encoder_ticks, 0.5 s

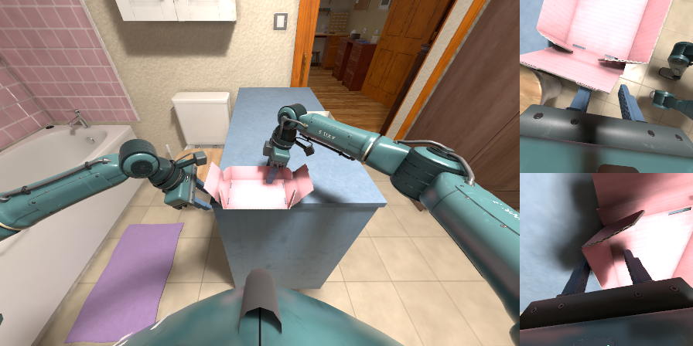R joints 79 16 -79 66 -94 82 -43, 564 -32 882, 1 26 -97, -100 -1 -1, 57. L joints 59 56 -63 119 75 -70 -28, 446 152 892, 26 -40 -88, -97 -13 -23, 43. Torso joints 354. Base. Head 0 42. Camera 113 0 1288, 74 0 -67, 0 -100 0
2942,2231,1155,2796,980,2976,1564,57,2715,2683,1329,3397,2897,1253,1734,43,354,0,0,2048,2048,2525

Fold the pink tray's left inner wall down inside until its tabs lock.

2930,2249,1162,2813,989,2969,1567,0,2707,2698,1336,3372,2932,1269,1673,96,354,0,0,2048,2048,2525
